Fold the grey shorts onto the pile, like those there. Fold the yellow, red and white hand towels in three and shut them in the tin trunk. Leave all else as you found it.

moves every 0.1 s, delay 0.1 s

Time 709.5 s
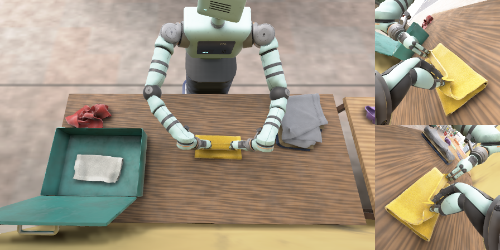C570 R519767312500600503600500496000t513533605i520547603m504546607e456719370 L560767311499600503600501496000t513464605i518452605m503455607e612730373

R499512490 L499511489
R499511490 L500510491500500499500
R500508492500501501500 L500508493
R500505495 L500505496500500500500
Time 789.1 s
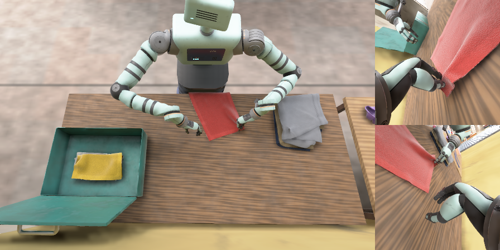C570 R503759331500597476600498491037t513515605i518564606m503564605e414718373 L571774344499597474597507524000t513467605i519454607m504469601e642743413

hold
hold
hold
hold
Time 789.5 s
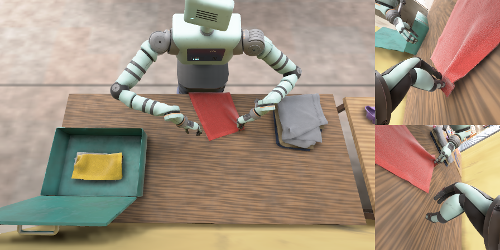C570 R503759331500597476600498491037t513515605i518564606m503564605e414718373 L571774344499597474597507524000t513467605i519454607m504469601e642743413

hold
hold
hold
R507499501501498500500t500501500i500499500m500499500
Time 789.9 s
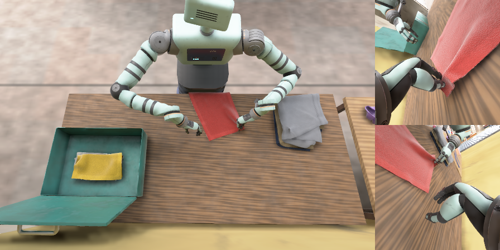C570 R503759331500597476600498491037t513515605i518564606m503564605e414718373 L571774344499597474597507524000t513467605i519454607m504469601e642743413

R514499502501496500500
R520499502502494501500
R523501502503493501500
R524502502502493500500
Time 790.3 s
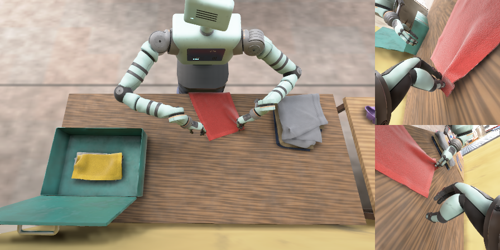C570 R512759331501598479600499499035t513515605i518563606m503563605e421719368 L571774344499597474597507524000t513467605i519454607m504469601e642743413

R523502502502493500500
R521502502503492500500
R519504502503492500500
R518505502502493500500
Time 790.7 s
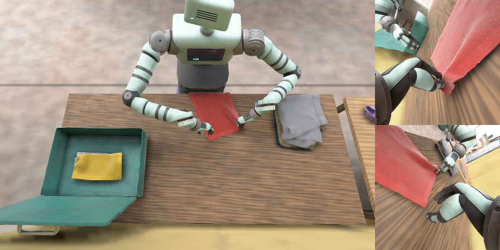C570 R521761332503599484599499511035t513516605i518563606m503563605e431721363 L571774344499597474597507524000t513467605i519454607m504469601e642743413

R517505501502493501500
R515506501502493501500
R514507501502493500500
R512509501502493500500
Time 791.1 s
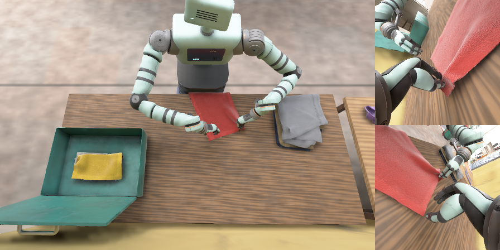C570 R529765332504599488598499522035t513516605i518563606m503563605e439723361 L571774344499597474597507524000t513467605i519454607m504469601e642743413

R511511501502494501500
R509514501502496501500
R507515501501496501500
R505514501
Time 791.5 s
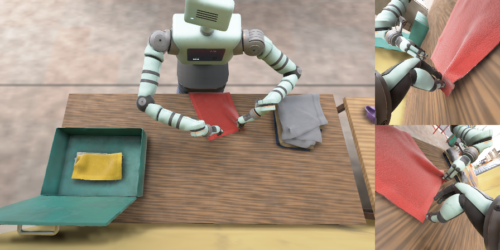C570 R533771332503600491596500529035t513516605i518563606m503563605e446726360 L571774344499597474597507524000t513467605i519454607m504469601e642743413

R503510501500498500500
R501504501
hold
R499498501500500500500
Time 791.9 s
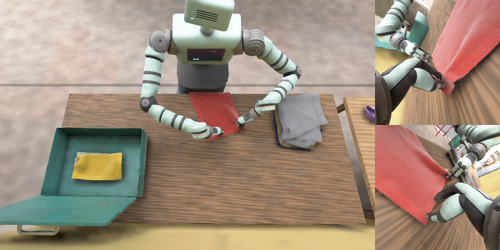C570 R534775332503600492595500531035t513516605i518563606m503563605e448728361 L571774344499597474597507524000t513467605i519454607m504469601e642743413

hold
R499499501
R499501502
R499503502
R499504502
R499504502
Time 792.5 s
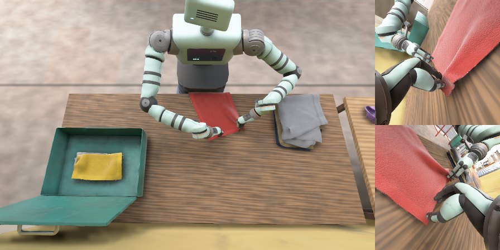C570 R534776332503600492595500531035t513516605i518563606m503563605e448729361 L571774344499597474597507524000t513467605i519454607m504469601e642743413

R499504503
R499504503
R499502502
hold
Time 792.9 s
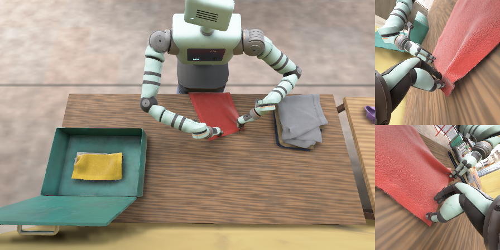C570 R534778333503600492595500531035t513516605i518563606m503563605e448731361 L571774344499597474597507524000t513467605i519454607m504469601e642743413

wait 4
R498498501
hold
hold
hold
R499499500
R499500500
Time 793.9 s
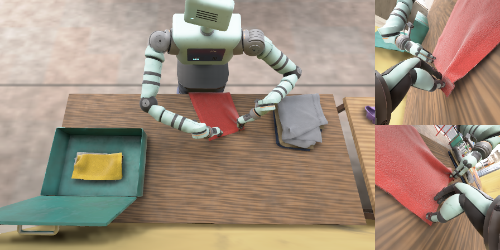C570 R534778333503600492595500531035t513516605i518563606m503563605e448731361 L571774344499597474597507524000t513467605i519454607m504469601e642743413

R500501501
R500501501
R499501501
R499502501
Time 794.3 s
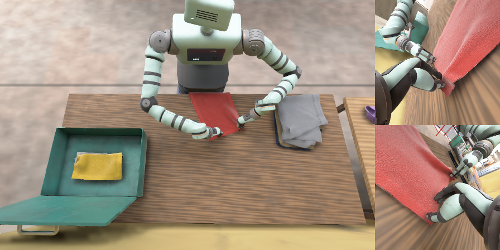C570 R534779333503600492595500531035t513515605i518563606m503563605e448731362 L571774344499597474597507524000t513467605i519454607m504469601e642743413

hold
hold
Ri500501500m500501500
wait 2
Rt500505500i500495500m500495500
R500501501
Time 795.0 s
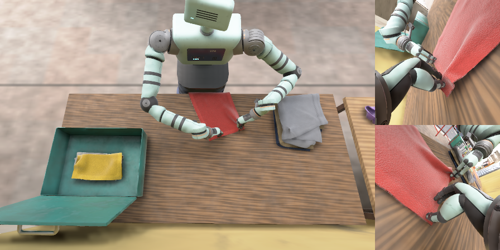C570 R534779333503600492595500531034t513516605i518563605m503562605e448731362 L571774344499597474597507524000t513467605i519454607m504469601e642743413

Rt500505500m500495500
R500501501t500505500i500495500m500495500
R500501501t500505500i500495500m500495500
R500501501t500505500i500495500m500495500
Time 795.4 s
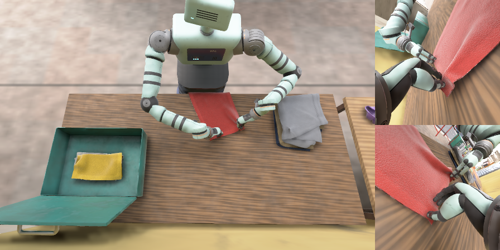C570 R535779333503600492595500531025t512520605i518558606m503557605e448731362 L571774344499597474597507524000t513467605i519454607m504469601e642743413

R500501502t500505500i500494500m500495500
R501502502t500505500i500494500m500495500
Rt500506500i500494500m500494500
R500501501t500506500i500493500m500494500
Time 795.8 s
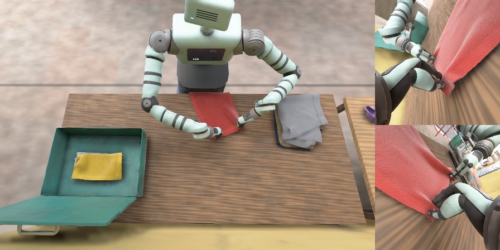C570 R535779333503600492595500531014t512525605i518552606m503551606e449731361 L571774344499597474597507524000t513467605i519454607m504469601e642743413

R500502501t501506500i500493500m500494500
R500502501t501506499i500492499m500494499
R500502501t500507499i500495499m500494499
R500502501i500498499m500494500
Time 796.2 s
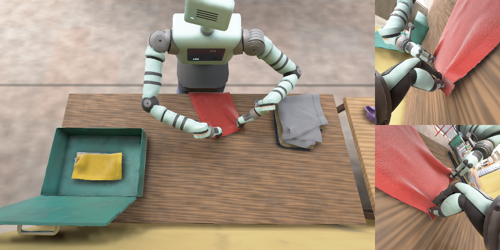C570 R536779333503600492595500531003t513530605i518547606m503545606e450731361 L571774344499597474597507524000t513467605i519454607m504469601e642743413

Rt500502500m500494500
R499501501t500503499i500497499m500497499
Rt502517494i499488496m501494496
Rt504529487i498480492m501490494
Rt505537480i498475487m501487492
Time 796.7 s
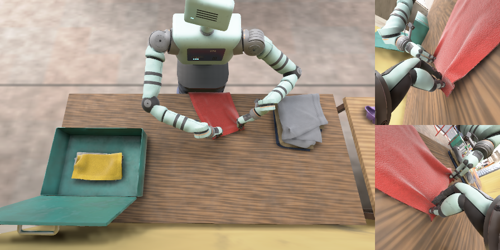C570 R536779333503600491595500531001t512530605i518545606m504543606e450731361 L571774344499597474597507524000t513467605i519454607m504469601e642743413

R499502501
hold
hold
R498496500 L500496500
R498490500 L499494500
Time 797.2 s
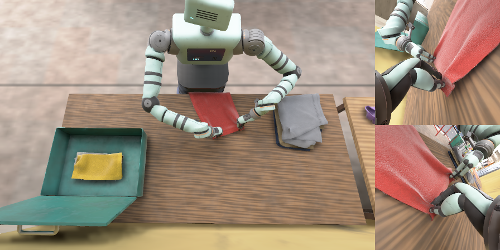C570 R536779333503600492595500531000t512531605i518543606m504542606e450731361 L571774344499597474597507524000t513467605i519454607m504469601e642742413

R499484500 L499491500
R499480500 L499489499
R498479500 L498488498500501500500
R498480499500502501500 L498487497500502499500
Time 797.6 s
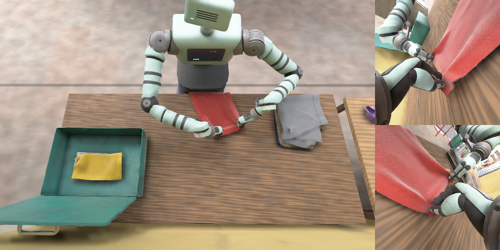C570 R536773333503600491595500531000t512531605i518543606m504542606e449727360 L571770343499597474597507524000t513467605i519454607m504469601e643740410

R497482498498504500500 L497487495500503498500
R495482498497506500500 L496487493500505499500
R493483497497507500500 L494486491500506499500
R492484496497506500500 L493486489500506498500
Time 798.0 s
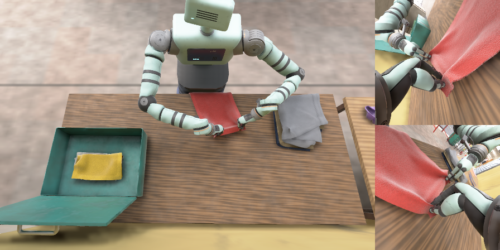C570 R535765331501599488597502524000t512531605i518543606m504542606e446722359 L570765340499597474598506518000t513467605i519454607m504469601e642737404

R490485495497506499500 L492486487500505498500
R489486495496507499500 L491485486499505498500
R488487495496506500500 L491485486499505498500
R488488495497505500500 L491486486500505499500
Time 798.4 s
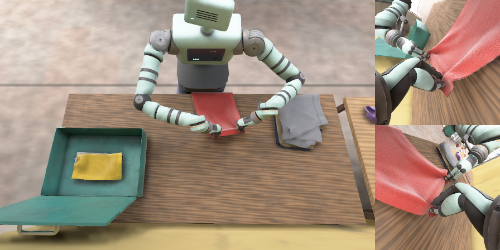C570 R531759329501599483599502514000t512531605i518543606m504542606e440718359 L567759334500597474599503510000t513468605i519454607m504469601e639733395

R490491496498505500500 L492488488500504499500
R492493498498504500500 L494491491500503499500
L497494496
hold
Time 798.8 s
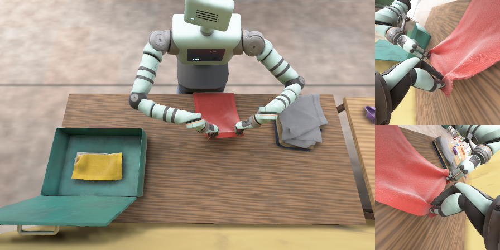C570 R527756327499598480600502508000t512531605i518543606m504542606e437716360 L564755329500597475600501504000t513468605i519454607m504469601e636732389

R499498501
hold
L499499501
hold
hold
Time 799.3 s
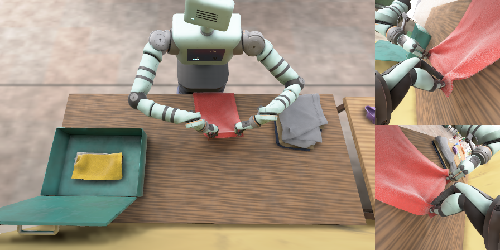C570 R527756327499598480600502508000t512531605i518543606m504542606e437716360 L564755329500597474600502504000t513468605i519454607m504469601e636732389

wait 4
R498492501499501500500 L499491500499500499500
R497484501498501500500 L497484500498501499500
R496477501497501499500 L495478499497501500500
R495472501496502499500 L495473498497501500500e496491490
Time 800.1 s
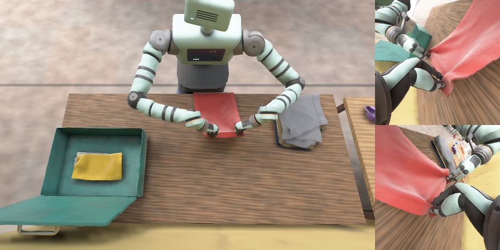C570 R526753327499598478600502507000t512531605i518543606m504542606e436714360 L563752329500596473600501504000t513468605i519454607m504469601e636730388

R494471500496502499500 L495471498497501499500
R494471500496502499500 L494471498497501499500
R494471499496502500500 L494472497497502499500
R494472499496502500500 L494472497497502500500
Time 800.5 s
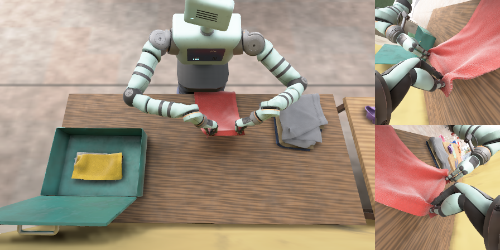C570 R524739326500596471600501504000t512531605i518543606m504542606e433705360 L561739327500595468600500502000t513468605i519454607m504469601e635723382

R494472499495502499500 L494472497497501500500
R494471499495502499500 L494472497497501499500
R493471499496502499500 L494472497497501499500
R493472499496502499500 L493472496496501500500
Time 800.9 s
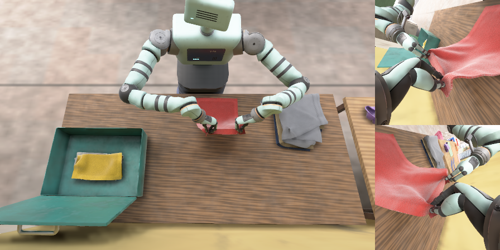C570 R522727325500594465600500501000t512531605i518543606m504542606e431698361 L558727325500593464600500500000t513468605i519454607m504469601e633715378

R493472498496501500500 L493472496496501500500
R493472497496500500500 L493472496496501500500
R493472496496500500500 L493472495496500500500
R493472495496500500500 L493472495496500500500e490489489
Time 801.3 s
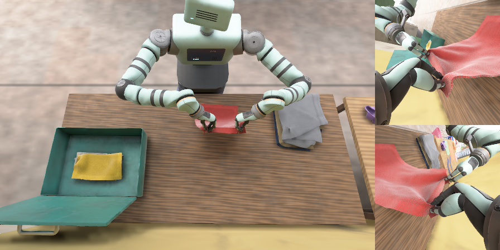C570 R519715323500591459600500499000t512531605i518543606m504543606e429692362 L555715323500591459600500499000t513468605i519454607m504469601e630709374

R492472494496500500500 L492472495496500500500e489490489
R492473494496500500500 L492472494495500500500
R492473493495500500500 L492473494495500500500
R493473493495500500500 L492473494496500500500
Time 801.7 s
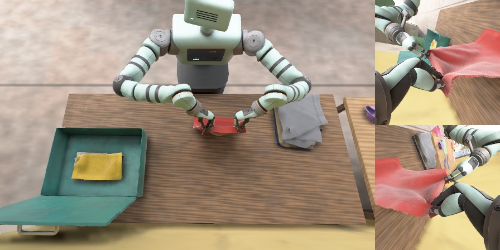C570 R516704320500589454600500500000t512531605i518543606m504543606e429687363 L552703319500588453600500499000t513468605i519454607m504469601e625703370

R493473492496501500500 L492473493496500500500
R492474491496500500500 L493474492495500500500
R492474490495500500500 L493475491495500500500
R492474490495500500500 L492475490495500500500
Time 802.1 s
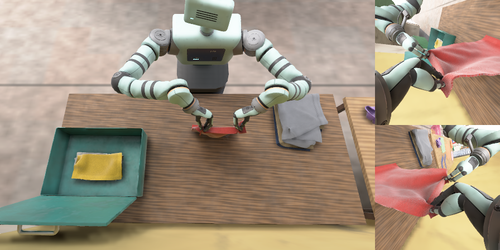C570 R512692315500586448600500500000t512531605i518543606m504543606e429682364 L549692315499585448600500499000t513468605i519454607m504469601e620696366

R492474489495500500500 L492474489495500500500
R492474488495501500500 L492473489495500500500
R492474486495501500500 L492473487495500500500
R493475485495500500500 L492475485495500500500
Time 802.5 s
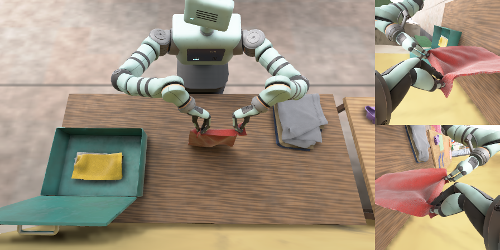C570 R509681309499582443600500499000t512531605i518543606m504543606e431678364 L545681310499582442600500499000t513468605i519454607m504469601e613690363

R493478484495500500500 L493478484495500499500
R493482482495500500500 L493481483495499500500
R494486481495500500500m501487492 L494486481494499500500
R495490480495500500500 L495490480494500500500
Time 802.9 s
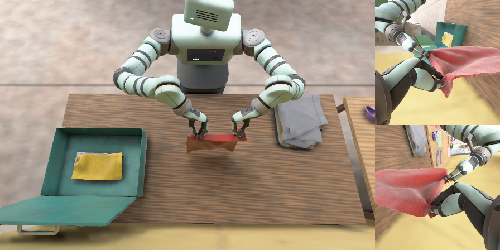C570 R506673301500578437600500500000t512531605i518543606m504543606e435676363 L542672301500578437600500499000t513468605i519454607m504469601e605686360

R495492478495501500500 L495492478495500500500
R496494477495501500500t506536480i498477487 L495493477496500500500
R496495477496500500500 L496495477496500500500
R497496477496500500500 L497496477496500500500
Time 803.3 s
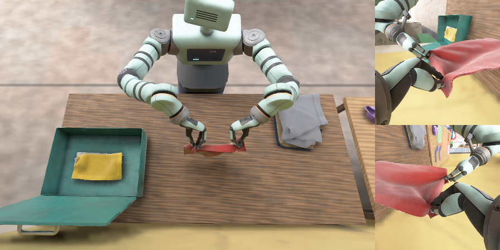C570 R504670290499574432600500499000t512531605i518543606m502542606e440676361 L540670290499574433600500499000t513468605i519454607m504469601e597684358

R498497482 L498496481496500500500
R498498487497500500500 L499498487497499500500
R499498494 L500498495
hold
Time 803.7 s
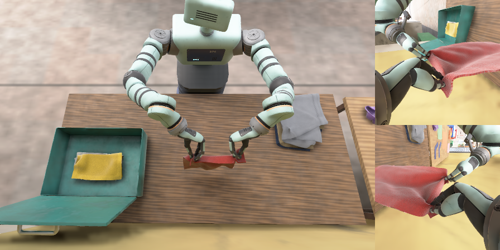C570 R503669282500571430600500500000t512531605i518543606m502542606e445676360 L539669282500571430600500499000t513468605i519454607m504469601e593683357

L500498502499500500500
hold
hold
hold
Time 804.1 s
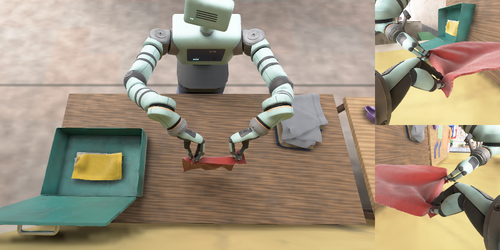C570 R503669282500571429600500500000t512531605i518543606m502542606e444676360 L539669282500571429600500499000t513468605i519454607m504469601e593683357

R501499502
hold
hold
hold
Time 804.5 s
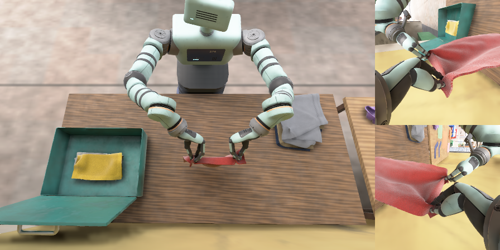C570 R503669282500571429600500500000t512531605i518543606m502542606e445676360 L539669282500571429600500499000t513468605i519454607m504469601e593683357

hold
hold
hold
hold
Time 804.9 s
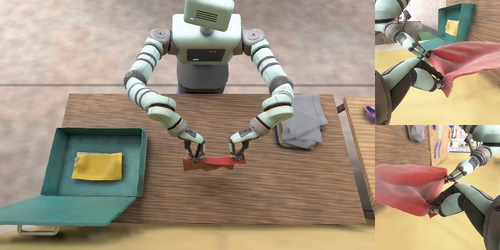C570 R503669282500571429600500500000t512531605i518543606m502542606e445676360 L539669282500571429600500499000t513468605i519454607m504469601e593683357

hold
hold
hold
hold
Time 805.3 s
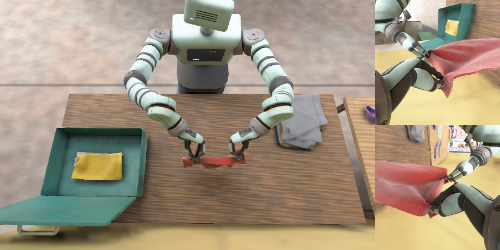C570 R503669282500571429600500500000t512531605i518543606m502542606e445676360 L539669282500571429600500499000t513468605i519454607m504469601e593683357

hold
hold
hold
hold
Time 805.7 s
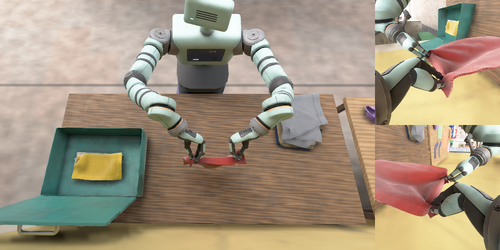C570 R503669282500571429600500500000t512531605i518543606m502542606e445676360 L539669282500571429600500499000t513468605i519454607m504469601e593683357

hold
hold
hold
hold
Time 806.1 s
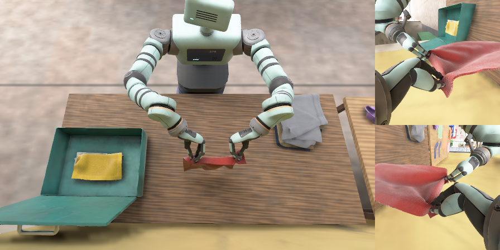C570 R503669282500571429600500500000t512531605i518543606m502542606e445676360 L539669282500571429600500499000t513468605i519454607m504469601e593683357

hold
hold
hold
hold
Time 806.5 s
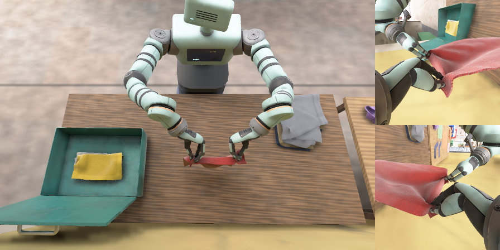C570 R503669282500571429600500500000t512531605i518543606m502542606e445676360 L539669282500571429600500499000t513468605i519454607m504469601e593683357

hold
hold
hold
hold
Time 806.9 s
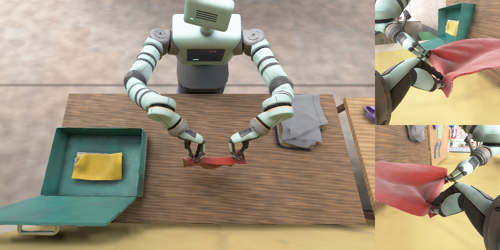C570 R503669282500571429600500500000t512531605i518543606m502542606e445676360 L539669282500571429600500499000t513468605i519454607m504469601e593683357

hold
hold
hold
hold
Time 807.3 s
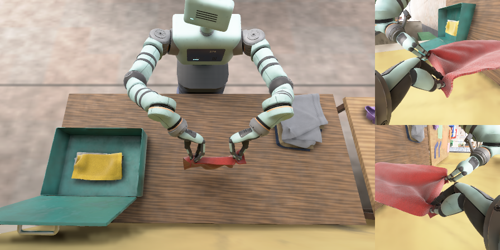C570 R503669282500571429600500500000t512531605i518543606m502542606e445676360 L539669282500571429600500499000t513468605i519454607m504469601e593683357

hold
hold
hold
hold
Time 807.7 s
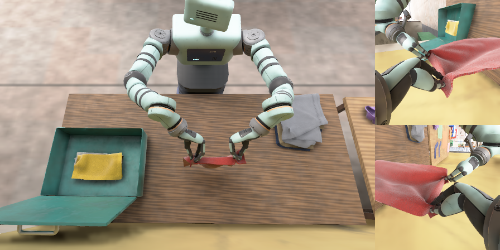C570 R503669282500571429600500500000t512531605i518543606m502542606e445676360 L539669282500571429600500499000t513468605i519454607m504469601e593683357

hold
hold
hold
hold
